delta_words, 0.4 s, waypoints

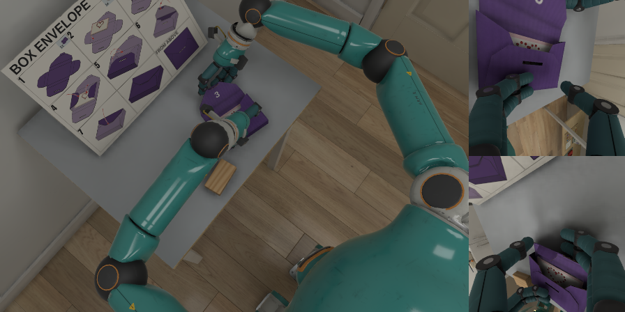R -62 913 462, -46 80 -38, 61 59 53, 40, tips 0 -29 146, 12 28 146, -12 29 147. L 32 895 359, 34 81 48, 60 -58 55, 40, tips 0 29 145, 12 -28 147, -12 -28 147. Base. Camera 1748, 0 96 29, 100 0 0

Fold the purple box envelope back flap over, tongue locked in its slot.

R right 10 up 20 near 13 tipnear 1 ccw 1 tipleft 1 close 1t500500500i500500500m500499499 L left 2 down 9 away 1 tipaway 0 open 11t500500500i500500500m500478503
